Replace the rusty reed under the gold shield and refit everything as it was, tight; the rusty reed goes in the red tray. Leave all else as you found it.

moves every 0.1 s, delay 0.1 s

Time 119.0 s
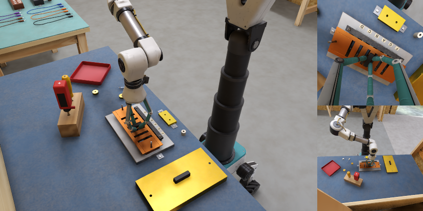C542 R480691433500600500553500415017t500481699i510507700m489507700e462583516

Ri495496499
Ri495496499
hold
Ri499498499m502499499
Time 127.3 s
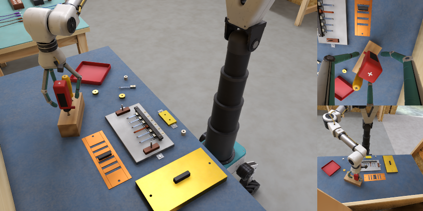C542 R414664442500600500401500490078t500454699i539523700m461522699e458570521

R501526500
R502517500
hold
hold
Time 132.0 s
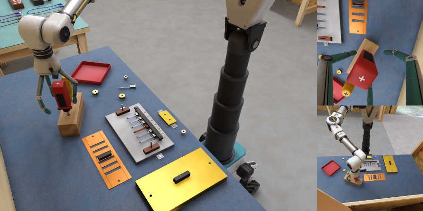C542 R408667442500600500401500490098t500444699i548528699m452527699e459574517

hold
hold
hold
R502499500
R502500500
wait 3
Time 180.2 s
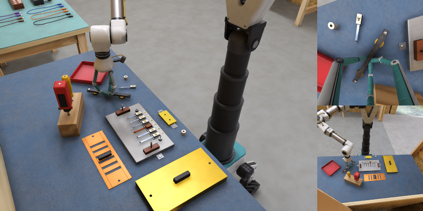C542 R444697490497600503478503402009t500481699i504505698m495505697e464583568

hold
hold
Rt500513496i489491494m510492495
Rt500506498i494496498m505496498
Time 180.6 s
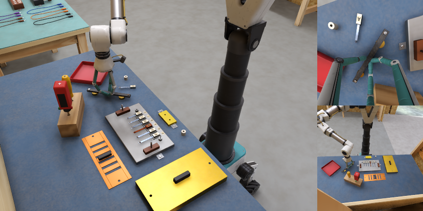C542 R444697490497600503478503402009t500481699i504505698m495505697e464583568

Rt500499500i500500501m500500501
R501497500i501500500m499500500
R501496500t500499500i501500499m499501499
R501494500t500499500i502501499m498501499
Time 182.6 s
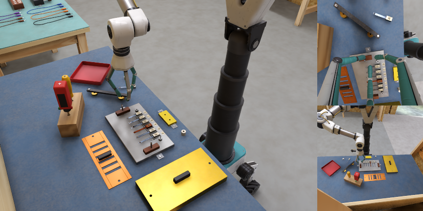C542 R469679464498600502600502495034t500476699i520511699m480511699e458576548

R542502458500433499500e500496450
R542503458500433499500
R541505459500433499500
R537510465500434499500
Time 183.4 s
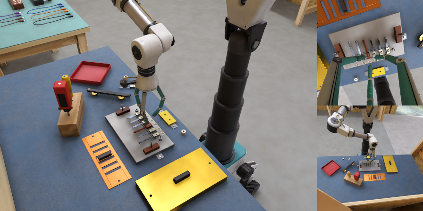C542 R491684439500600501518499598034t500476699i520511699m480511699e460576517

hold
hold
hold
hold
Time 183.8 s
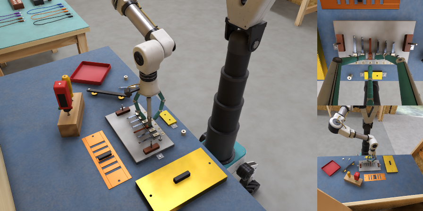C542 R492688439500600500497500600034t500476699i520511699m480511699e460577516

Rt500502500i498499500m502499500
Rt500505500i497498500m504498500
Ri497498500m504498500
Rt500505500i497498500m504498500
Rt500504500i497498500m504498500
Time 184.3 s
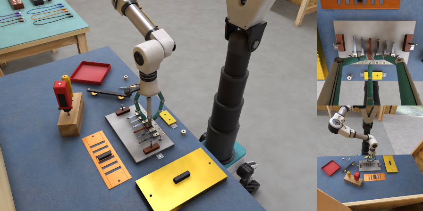C542 R492688439500600500497500600025t500481699i517510699m484509699e460577516

Rt500504500i497498500
Rt500501500i499500500m501499500
Rt500505498i494497498m506496498
Rt500501500i499500500m500499500
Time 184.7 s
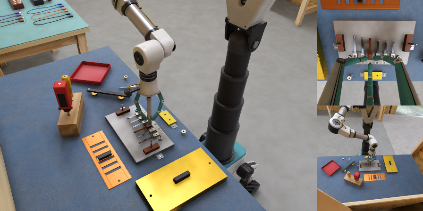C542 R492688439500600500497500600018t500485699i514508699m488507699e460577516

Rt500502500i498499500m502499500
Rt500506498i493496497m508496497
Rt500498501i501500501m498501501
Ri503502502
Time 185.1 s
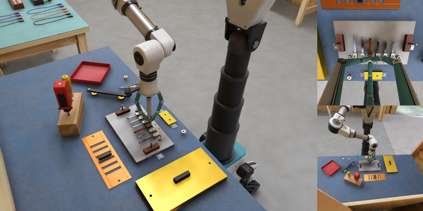C542 R492688439500600500497500600005t500490698i508505697m494504697e460577516

hold
Rt500499500
R502503500
R501509500
R501513500
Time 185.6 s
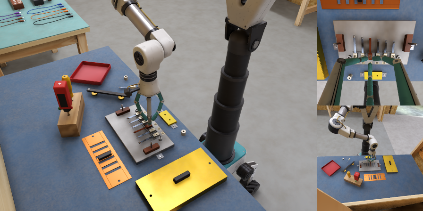C542 R492688439500600500497500600016t500486699i512507699m488507700e460578516

R501514500
R501514500
R502514500
R502511499
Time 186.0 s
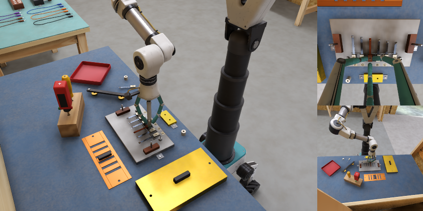C542 R492693439500600500497500600016t500486699i512507699m488507700e461580515

hold
hold
hold
Rm502499499
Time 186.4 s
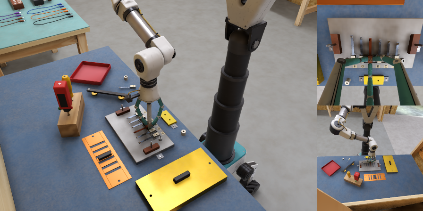C542 R492694438500600499497501600015t500487699i512508699m487507700e461581515

Rt500503499i495496498m507496497
Rt500507498i490493496m512493496
Rt500508497i489492496
hold
hold
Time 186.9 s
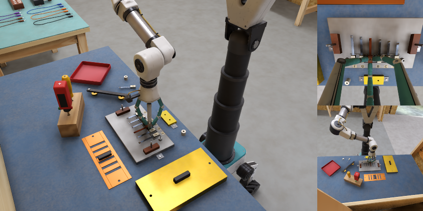C542 R492695438500600500497500600012t500488698i511507698m490506698e461581515

R501502501m509494497
R501499501
R501494501
R501490500
R501486500t500507499i491494497m507496498
R501485500t500505499i493494498m505497499
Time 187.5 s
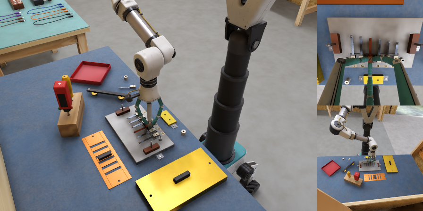C542 R492694439500600500497500600012t500488698i511507699m490505699e461581515

R501486500i493494497
R501490500m506497498
hold
hold
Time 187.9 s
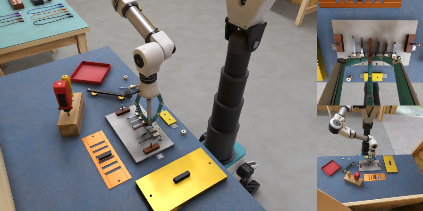C542 R492690439500600500497500600013t500487699i511507699m489506699e461578516

hold
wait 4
R497490505500505500500
R491481512500510500500
R479471526500518500500t500506498i494493497
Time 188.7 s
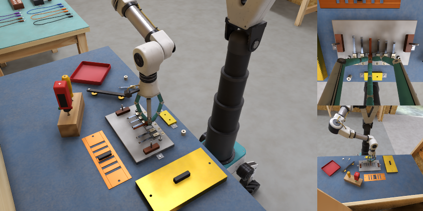C542 R492689439500600500498500600013t500487699i511507699m489506699e460578516

R467467540501524500500
R457472553501529500500
R450481561501531500500
R447490565500531500500e499487577
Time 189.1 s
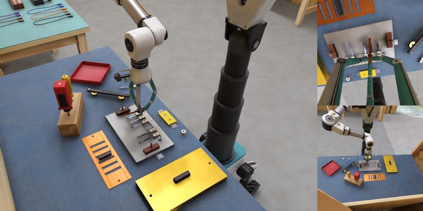C542 R481679452500600500525500597013t500487699i512506699m490506699e457571537

R446496566500531500500i493494497m504497498
R446498566500531500500
R446500566501532501500
R446501566501532501500
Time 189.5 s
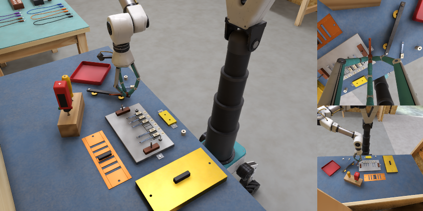C542 R466678471500600500553500585013t500487699i512506699m490506699e458569555

R446502566501532501500
R446503566501531501500e519494554
R446504566500531501500e519494547
R446504566500531501500e518495540
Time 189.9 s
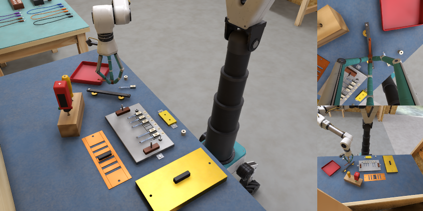C542 R448679493500600500579500561013t500487699i512506699m489506699e464568575

R446505566500532501500e518496536
R447507564500532501500e515498528
R451512559501531501500e511500519
R465519543501526501500
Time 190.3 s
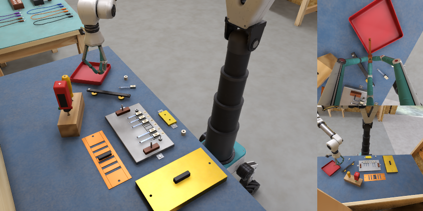C542 R429681517500600500597500525013t500487699i512506699m489506699e471566588

R479523526501521501500i492493497m503497499
R492518511
hold
R501502501500502501500
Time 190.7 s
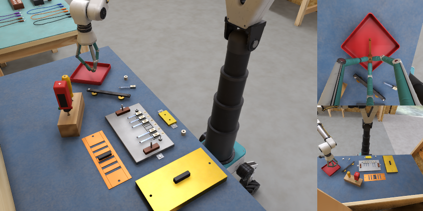C542 R421688526500600501600500504013t500487699i511506699m489505699e471568588

hold
hold
hold
hold
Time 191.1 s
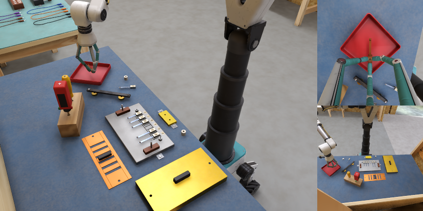C542 R421688526499600501600501502013t500487699i511506699m489505699e471568588

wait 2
R502506500e500508500
R502513500
R502519500
R501519500
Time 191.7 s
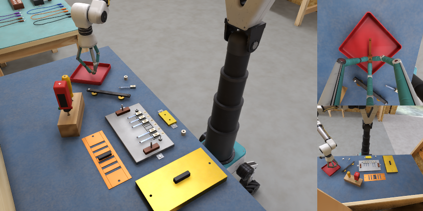C542 R421692526499600501600501502013t500487699i511506699m489505699e470570588

R501517499
R501513500
R501508500
R502503500
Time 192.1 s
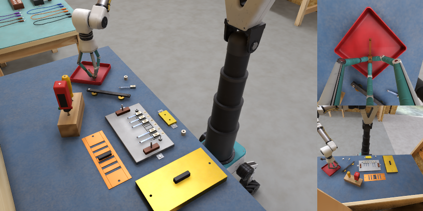C542 R421697526499600501600501502013t500487699i511506699m489505699e470572586

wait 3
Rt500505498i495494497m503499499
R501498500t500502499i498498499m501500499
R501497500t500499500i501500500m499500500
R501496500t500499500i501501500m499500500
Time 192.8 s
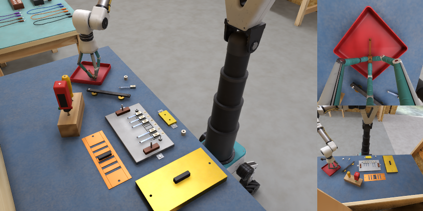C542 R421697526499600501600501502015t500486699i512507699m488506699e469572586

R501494500t500498500i502501500m498501500
R502491500t500498500i502501500m497502500
R502485500t500497500i502501500
R503478499500497500500i502501500m497502500
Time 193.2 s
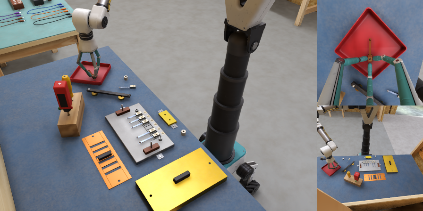C542 R421696526499600501600501502020t500484699i514508699m486507699e470572586

R511470496500489500500
R522467492500479499500
R541474486500471499500m500501500
R558483480500467499500
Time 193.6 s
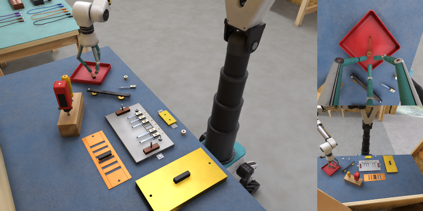C542 R425687525499600500599501516024t500482699i516509699m484509699e472570590

R570492477500465499500t500499500
R575496475500464499500e503501504
R576497474500464499500e501501502
R575498474500464499500e497502495
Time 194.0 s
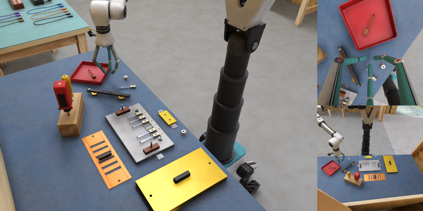C542 R449685516500600500583500556024t500481699i516509699m484509699e474569593

R572502475500464499500
R566508478500464499500
R548516484499470499500
R529520491499477499500
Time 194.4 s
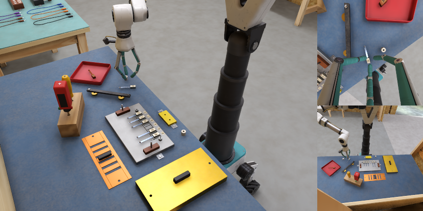C542 R468686509500600501558500581024t500481699i516509699m484509699e472571590

R513516496499487500500
R506509499500493500500
hold
hold
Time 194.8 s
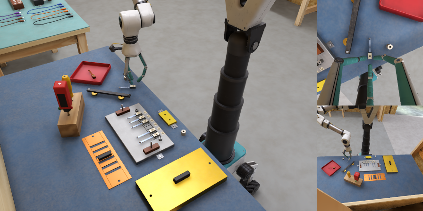C542 R472691507500600500544500590024t500481699i516509699m484509699e470574587

hold
hold
R501499500
hold
R501499500
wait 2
R501505500
R500510499500499500500
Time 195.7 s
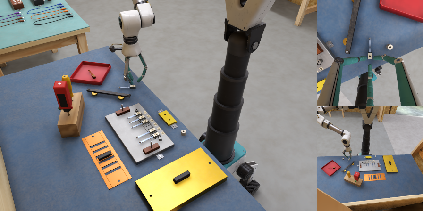C542 R472691507500600500544500590024t500481699i516509699m484509699e470574587

R500514499
R500514499
R501514499
R501513500
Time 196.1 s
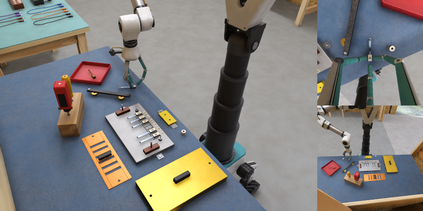C542 R472696507500600500543500590024t500481699i516509699m484509699e470575585

R502509500
hold
hold
hold
